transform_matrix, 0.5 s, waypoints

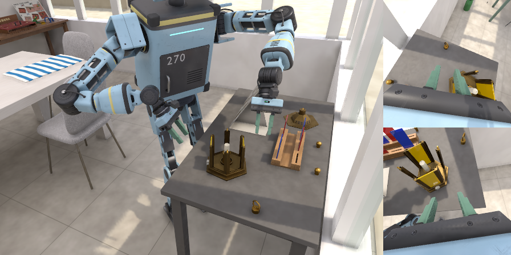R 381 -196 174, 46 36 -81, 62 -79 -1, 50. L 589 33 226, 41 -46 -79, -74 -68 1, 32. Base. Camera 1179 -611 806, -72 42 -55, 52 85 -4
right matrix: 0.640 0.617 0.457 0.381 0.498 -0.787 0.364 -0.196 0.585 -0.005 -0.811 0.174; gripper: 0.050
left matrix: 0.539 -0.737 0.407 0.589 -0.579 -0.675 -0.456 0.033 0.611 0.010 -0.791 0.226; gripper: 0.032
base: 0.000 0.000 0.000

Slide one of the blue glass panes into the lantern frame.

right matrix: 0.640 0.617 0.458 0.381 0.499 -0.787 0.364 -0.196 0.585 -0.005 -0.811 0.174
left matrix: 0.443 -0.817 0.369 0.560 -0.625 -0.576 -0.527 0.173 0.643 0.003 -0.766 0.149
